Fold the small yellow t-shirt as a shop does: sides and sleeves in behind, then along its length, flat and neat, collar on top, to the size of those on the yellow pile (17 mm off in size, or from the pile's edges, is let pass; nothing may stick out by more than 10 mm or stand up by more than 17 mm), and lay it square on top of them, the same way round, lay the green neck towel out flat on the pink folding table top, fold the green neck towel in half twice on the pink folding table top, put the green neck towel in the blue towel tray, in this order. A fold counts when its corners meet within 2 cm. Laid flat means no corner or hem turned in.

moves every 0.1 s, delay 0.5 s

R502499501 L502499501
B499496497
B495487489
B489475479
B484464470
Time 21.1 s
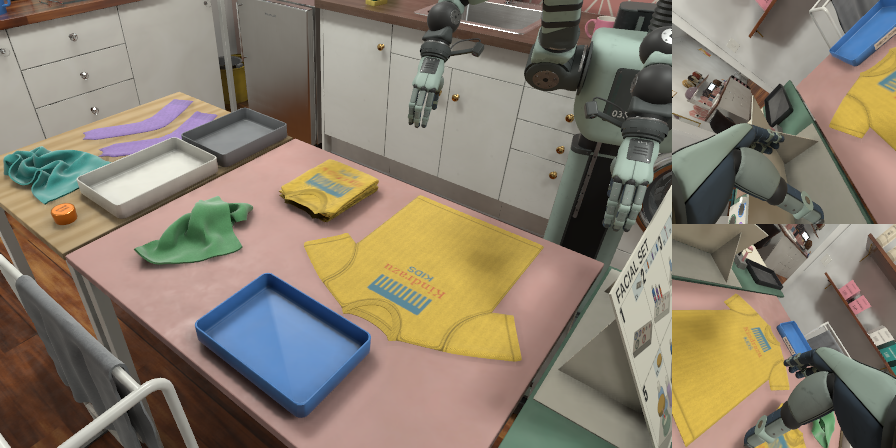C536 R552619513499600500459499409081t513490603i518589604m503590605r489590602e612541524 L616622426500600500542500591081t513510603i518411604m503411605r489410602e689557469

B480455463
R497501504 B477449458
B477449458
L502500499 B478451459
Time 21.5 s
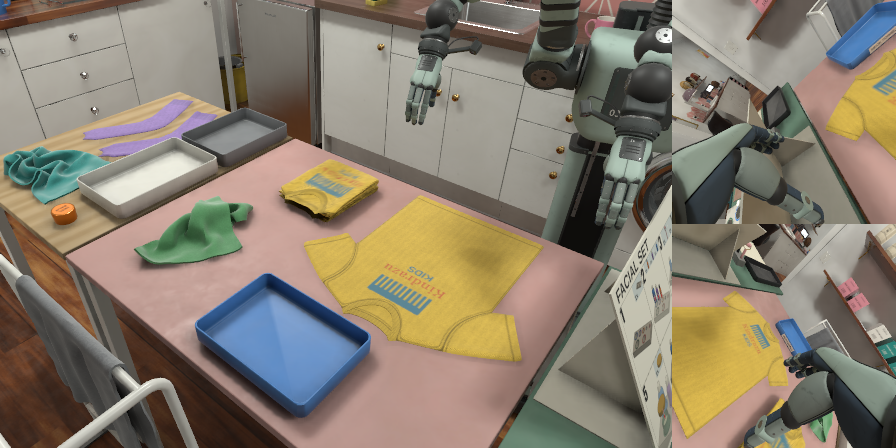C536 R549618518499600500457500410081t513490603i518589604m503590605r489590602e610541527 L611622430500600501544499590081t513510603i518411604m503411605r489410602e686557471

B480456463
B484464470
B489475479
B495487489
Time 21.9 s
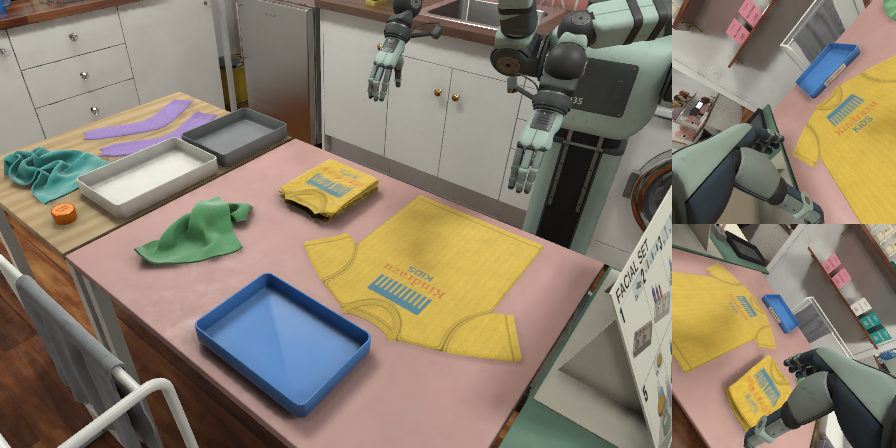C536 R531619553500600500446499416081t513490603i518589604m503590605r489590602e595541551 L582621458500600500555500584081t513510603i518411604m503411605r489410602e665557487

hold
hold
hold
hold
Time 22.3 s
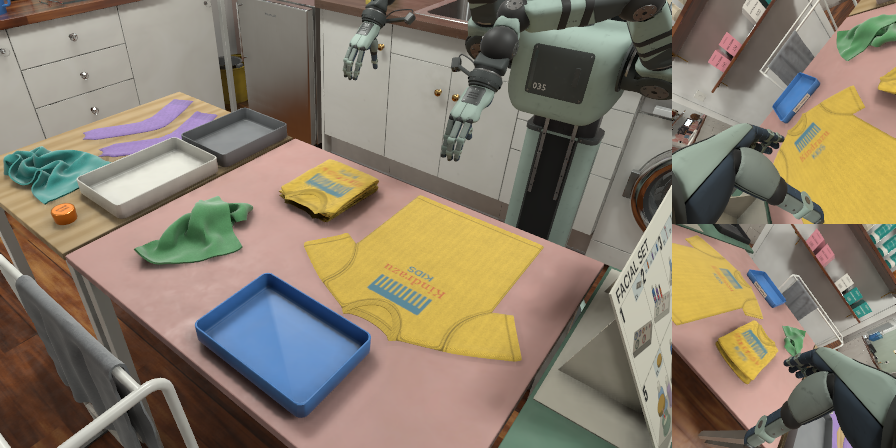C536 R519619586500600499438499422081t513490603i518589604m503590605r489590602e581541580 L560621486501600500563500577081t513510603i518411604m503411605r489410602e642557508

hold
hold
hold
hold
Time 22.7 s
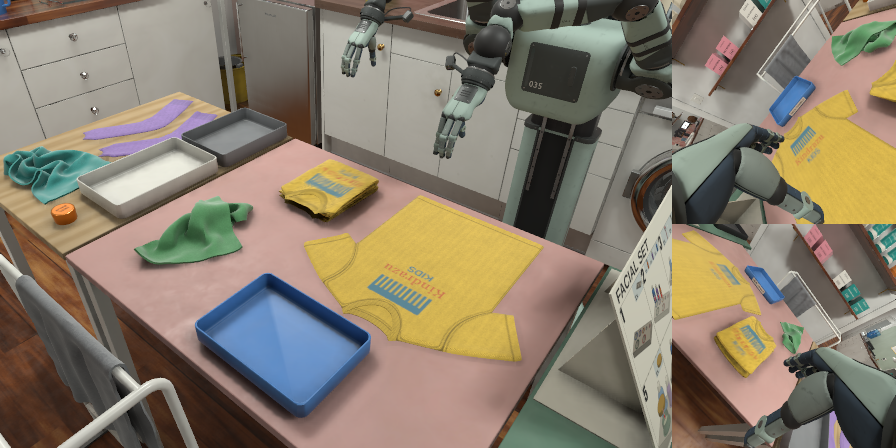C536 R520618585499600500437500422081t513490603i518589604m503590605r489590602e581541581 L560622485500600501564500577081t513510603i518411604m503411605r489410602e641557509

R506499489500497500500t500501500r500499500 L510500496500503500500t500499500r500501500
R510500481500494500500i500498501m500498500r500498500 L518499495500506500500i500502501m500502500r500502500
R513500476500493500500t500504501m500499500 L522499493500508500500t500496501m500501500r500502500
R514500472500492500500t500502501m500499500 L524500492500509500500t500498501m500501500
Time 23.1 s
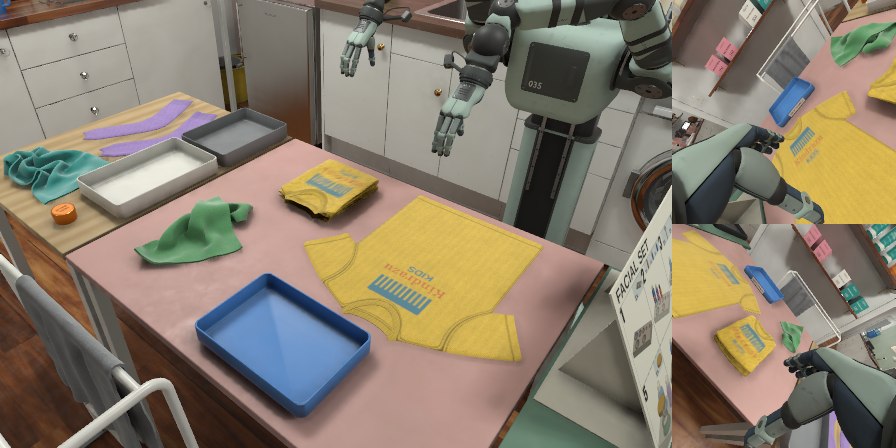C536 R519619587499600500437499422081t513490603i518589604m503590605r489590602e580541582 L559621487500600500564500577081t513510603i518411604m503411605r489410602e641557509

R514501471500491500500t500503501r500498500e511500493 L525501492500509500500t500497501r500502500
R514503470500490500500i500498500m500498500e511499496 L525502492500509500500i500502500m500502500
R515504470500490500500m500499500r500497500e508502491 L526503492500510500500m500501500r500503500
R515505469500489500500t500509501i500496501m500498500r500496500e507504488 L527504492501511500500t500491501i500504501m500503500r500504500
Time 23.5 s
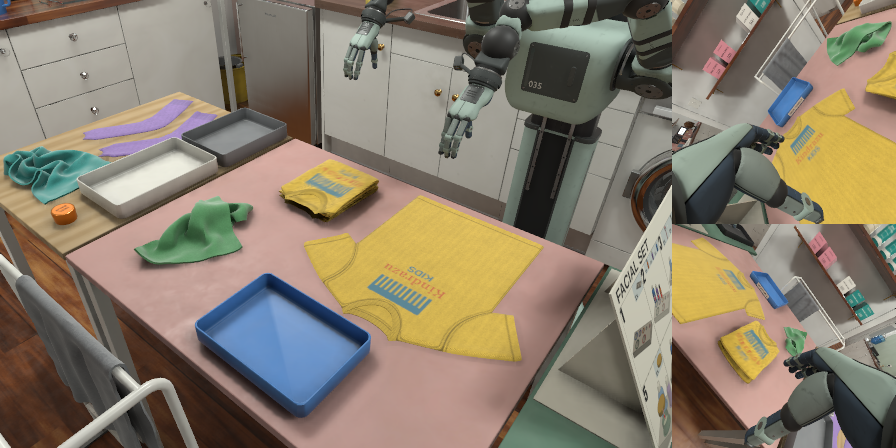C536 R522619580500600500443500418081t513491604i518588605m503589605r490588602e583541579 L565622485501600500570500572081t513509604i518412605m503412605r489412602e648555504

R516506468499489500500t500501500i500498500r500499500e506502494 L527506491501511500500t500499500i500502500m500501500r500501500
R516507468499488500500t500503500i500496500m500495500r500497500e506501495 L527507491500512500500t500497500i500504500m500505500r500503500
R516508469500488501500m500495500r500497500 L527507492500512500500m500505500r500503500
R515510470500488500500t500503500i500496500m500495500r500495500 L526508493500512500500t500497500i500504500m500505500r500505500
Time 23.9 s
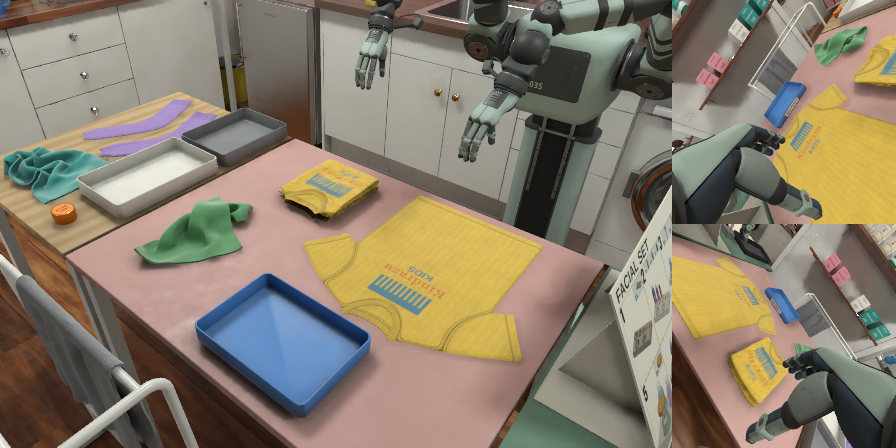C536 R527620568500600500454500411080t513494604i518586605m503588605r490586602e587541576 L574623481500600499578500563080t513506604i518414605m503412605r490413602e657553498

R514511471499488500500m500495500e497503495 L524510494500513500500t500499500i500501500m500501500
R514513472499487500500t500507501i500495501m500498500r500496500e496502497 L523511494501513500500t500490501i500507501m500503500r500504500
R514513475500487500500t500499500i500499500r500499500 L522512495501513500500t500501500i500501500m500502500r500501500
R514514476500487500500t500502499i500497500m500497500r500496500e494507492 L520512496500513500500t500498499i500504500m500505500r500504500
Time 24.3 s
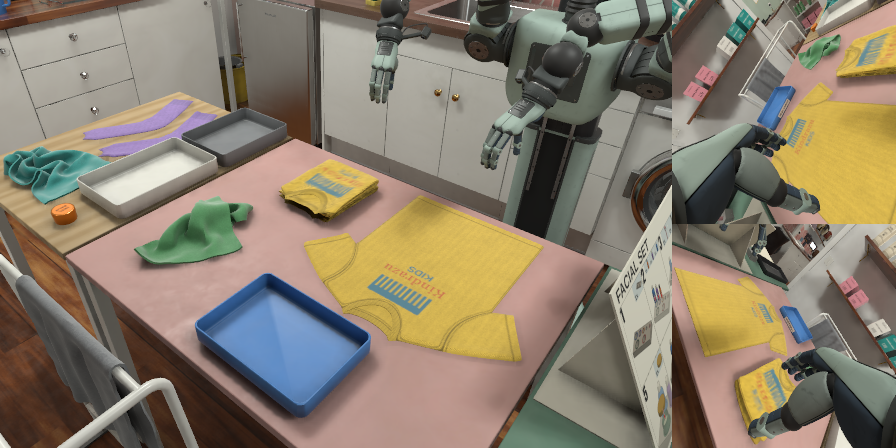C536 R534623554500600500470500405073t513498605i518581605m503584605r490583602e590542573 L586626477500600500588500548073t513502605i518419605m503416605r490417602e671554490

R514515478500487500500i500498499m500495500e492507493 L518514497500513500500m500505500
R513516481499488500500i500497500m500495500r500495500e490507494 L516514499500513500500t500499499i500503500m500505500r500505500
R512516483499488500500t500504500i500497500m500495500e489508494 L514515499500512500500t500496500i500503500m500504500
R511517485500487500500t500510500i500495500m500497500r500496500e488508495 L512515500500512500500t500491500i500505500r500504500
